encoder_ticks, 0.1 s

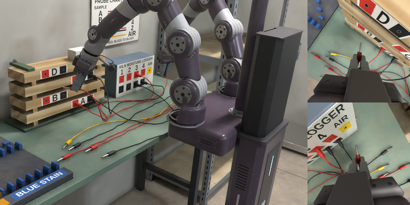R joints 11 25 5 111 -9 23 20, 487 -288 108, 26 -12 -96, -40 -92 0, 12. L joints 12 13 10 109 -13 27 25, 482 299 172, 33 17 -93, 44 -90 -1, 12. Torso joints 605. Base. Camera -514 1204 651, 53 -76 -37, -80 -60 7
2175,2338,2101,3310,1941,2310,2280,12,2182,2195,2162,3292,1901,2354,2328,12,605,0,0,2048

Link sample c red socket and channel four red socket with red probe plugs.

2169,2331,2105,3323,2003,2275,2131,0,2150,2190,2158,3300,1975,2348,2194,0,605,0,0,2048
